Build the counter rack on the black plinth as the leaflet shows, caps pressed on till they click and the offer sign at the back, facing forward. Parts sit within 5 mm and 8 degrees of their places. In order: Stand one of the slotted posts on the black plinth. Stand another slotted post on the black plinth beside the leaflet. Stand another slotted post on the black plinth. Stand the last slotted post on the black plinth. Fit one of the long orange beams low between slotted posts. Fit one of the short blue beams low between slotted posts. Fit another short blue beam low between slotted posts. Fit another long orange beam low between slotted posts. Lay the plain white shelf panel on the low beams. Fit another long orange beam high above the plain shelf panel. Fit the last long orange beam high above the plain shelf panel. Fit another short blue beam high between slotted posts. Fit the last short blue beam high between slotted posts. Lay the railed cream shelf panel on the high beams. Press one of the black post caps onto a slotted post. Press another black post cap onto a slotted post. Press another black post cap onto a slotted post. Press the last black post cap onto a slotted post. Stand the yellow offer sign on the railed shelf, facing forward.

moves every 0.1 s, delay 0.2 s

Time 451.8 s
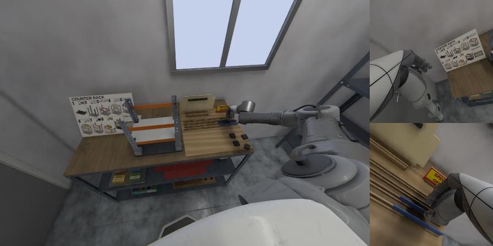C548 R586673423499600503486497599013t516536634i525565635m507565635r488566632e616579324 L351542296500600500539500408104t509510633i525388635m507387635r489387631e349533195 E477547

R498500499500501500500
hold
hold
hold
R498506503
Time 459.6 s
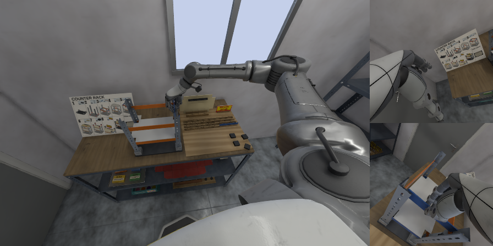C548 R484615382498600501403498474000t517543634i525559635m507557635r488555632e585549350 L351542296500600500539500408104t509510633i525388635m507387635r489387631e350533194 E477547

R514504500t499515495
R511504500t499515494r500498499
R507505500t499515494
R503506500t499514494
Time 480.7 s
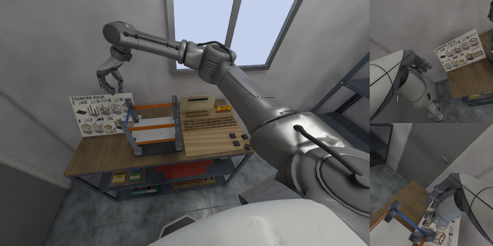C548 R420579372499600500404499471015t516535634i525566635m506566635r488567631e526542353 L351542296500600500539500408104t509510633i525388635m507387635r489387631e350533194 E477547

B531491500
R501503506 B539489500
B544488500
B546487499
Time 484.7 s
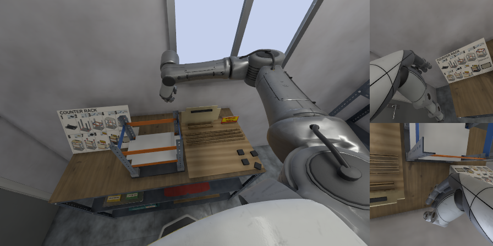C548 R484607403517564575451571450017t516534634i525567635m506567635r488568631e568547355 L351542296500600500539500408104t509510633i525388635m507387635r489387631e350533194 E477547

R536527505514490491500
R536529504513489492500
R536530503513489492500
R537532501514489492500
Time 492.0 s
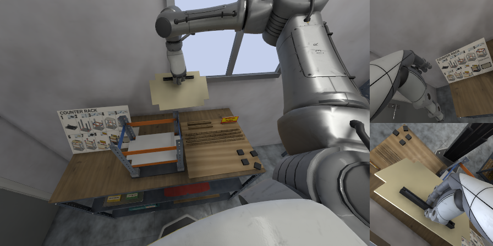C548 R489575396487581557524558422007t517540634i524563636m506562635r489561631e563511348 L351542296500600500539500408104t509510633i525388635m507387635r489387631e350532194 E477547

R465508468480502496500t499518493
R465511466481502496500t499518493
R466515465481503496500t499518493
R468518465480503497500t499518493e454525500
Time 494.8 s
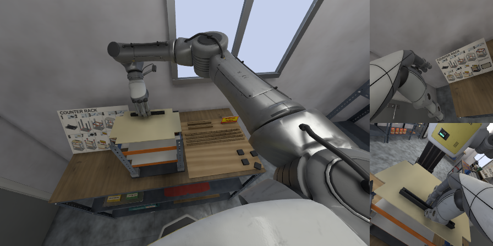C548 R454600359504600492523492403007t517540634i524563636m507563635r488562631e519534350 L351542296500600500539500408104t509510633i525388635m507387635r489387631e351532194 E477547

Rt497517494
R503498499500500500500t497518494
Rt497518494
R502500499t497517494
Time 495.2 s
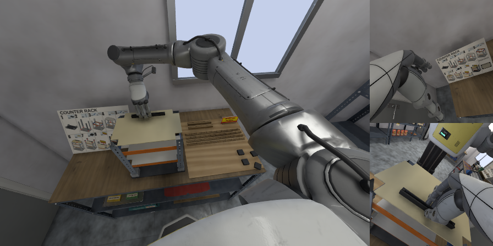C548 R454602359506600493523491403007t517540634i524563636m507562635r488562631e518535350 L351542296500600500539500408104t509510633i525388635m507387635r489387631e351532194 E477547

R501503499498501499500t497517493
R501505499t497517493
R501506500t496517493
R502507500499500500500t496517494m499494498e492505497
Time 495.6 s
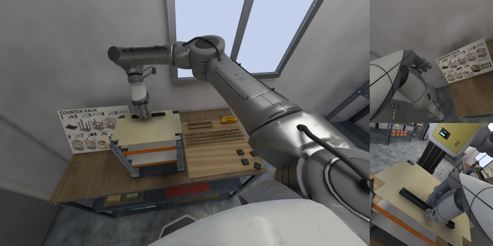C548 R454603359506599491522490403007t517540634i524563636m507563635r488562631e517536350 L351542296500600500539500408104t509510633i525388635m507387635r489387631e351532194 E477547

R503509499t496517494i499488495
R503507498t496517494
R502503498t496518493
Rt496518493i499489496
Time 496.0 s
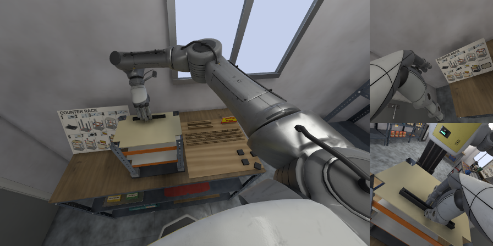C548 R455607359507599490522489403007t517539634i525563635m506562636r488561631e516538349 L351542296500600500539500408104t509510633i525388635m507387635r489387631e351532194 E477547

Rt496518493r501499500
R502499499t496518493
R502502499t496517494
R502509499t496516494i498490496m500495497r500497499
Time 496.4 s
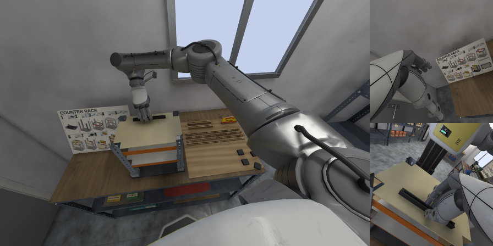C548 R454608359507599490522489403007t517539634i526563635m506562636r488562631e516539349 L351542296500600500539500408104t509510633i525388635m507387635r489387631e351532194 E477547

R502514499t496516494
R502516499t496516494
R502515499t496515495r500498499
R502515499t496515495
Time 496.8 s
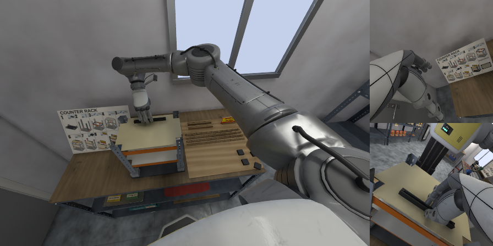C548 R454612359507599490522489403007t517539634i525563635m507562635r489562632e515541350 L351542296500600500539500408104t509510633i525388635m507387635r489387631e351532194 E477547

R502511499t498508498i499495499m500498499r500499500
Rt500501500i500501500m500501500r500500501
Rt500499500r500501500
R502502498i500501500m500501500
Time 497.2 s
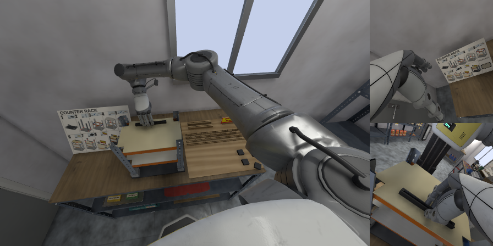C548 R454617359507599490522489403008t517539634i525563636m507562635r489562632e515546349 L351542296500600500539500408104t509510633i525388635m507387635r489387631e351532194 E477547

R502502498500500500500t500499500i500501500m500501500r500502499
Rt500498500i500501500m500501500r500502500
Rt499495500i500504500m500504500r500504500
Rt499494500i500503500
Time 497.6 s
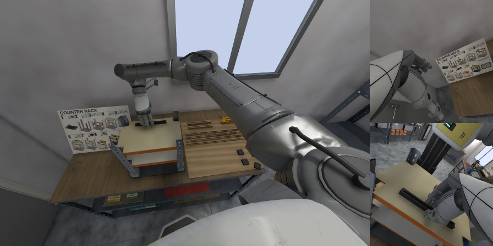C548 R454617359507599491522489403010t517538634i525565636m507564635r489563631e515546350 L351542296500600500539500408104t509510633i525388635m507387635r489387631e351533194 E477547

R502501499t499494500
Rt499494501
R502496499t499494501e495498498
R502487499e496491498
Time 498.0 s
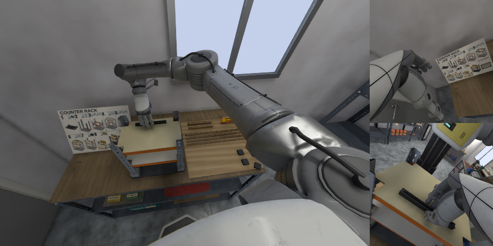C548 R454617359507599491522489403016t516536633i525568636m507568635r489567631e515546350 L351542296500600500539500408104t509510633i525388635m507387635r489387631e350533194 E477547

R502475499t500498501m500501500r500501500
R502466499t500502501r500503500
R506464498499502501500t500498500i500505500m500505500r500507500
R511465497497505502500t499494500i500508500m500508500r500509500e515483503
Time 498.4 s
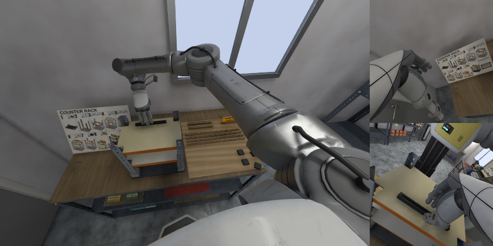C548 R455611359507599491522489403021t515531634i525568636m507568635r489567631e516541349 L351542296500600500539500408104t509510633i525388635m507387635r489387631e351532194 E477547

R521471496495507503500t498490500i500511500m500510500r500510500e527485507
R533479494494507503500t498489500i500511500m500511500r500510500e539490510
R544490493492509503500r500508500e552496510
R553500491491511503500e560501509
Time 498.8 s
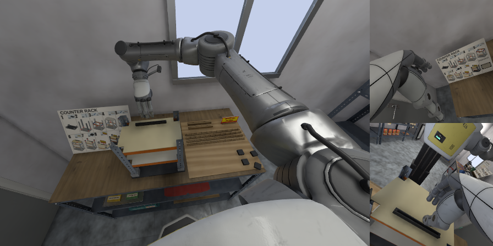C548 R460598358503599486515486402038t514524634i525578636m507578635r489578631e524534352 L351542296500600500539500408104t509510633i525388635m507387635r489387631e351533194 E477547

R557508490491513503500e564505506
R558514490491513502500t500499500
R556518490491514501500e564522498
R555521491491515500500
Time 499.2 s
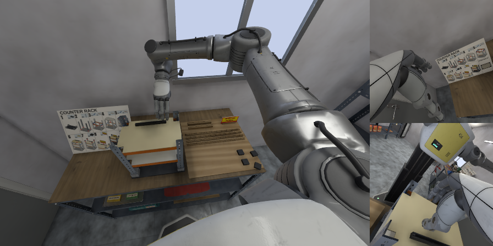C548 R480598354496597476501476403049t513518634i525583636m507584635r489585631e549532355 L351542296500600500539500408104t509510633i525388635m507387635r489387631e350532194 E477547

R555523491491516500500
R554524492492516499500
R554526492494516498500e547509485
R553527491495516497500e544504482
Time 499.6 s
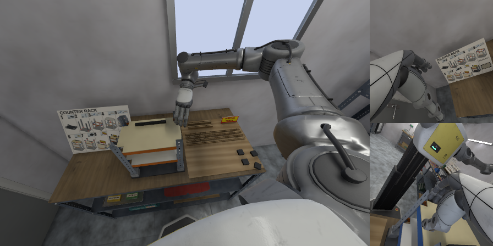C548 R501607350489593466480465409050t513518634i525584636m507584635r489585631e575539352 L351542296500600500539500408104t509510633i525388635m507387635r489387631e350532194 E477547

R552527491496517496500
R551527492496517495500
R550528492497517494500
R549529492499517493500
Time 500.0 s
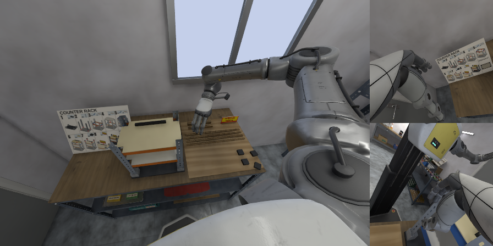C548 R522618347485592463458460418050t513518634i525584636m507584635r489585631e595541345 L351542296500600500539500408104t509510633i525388635m507387635r489387631e350532194 E477547

R549529492501517493500e530496477
R549529492502518493500
R547529492503518492500
R547530492504517492500
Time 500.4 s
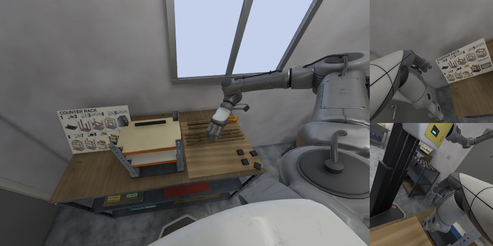C548 R542631344484593466436464432050t513518634i525584636m507584635r489585631e610542335 L351542296500600500539500408104t509510633i525388635m507387635r489387631e350533194 E477547

R546531492505517492500
R546532492506517492500
R545531493507517492500
R545532493508517492500
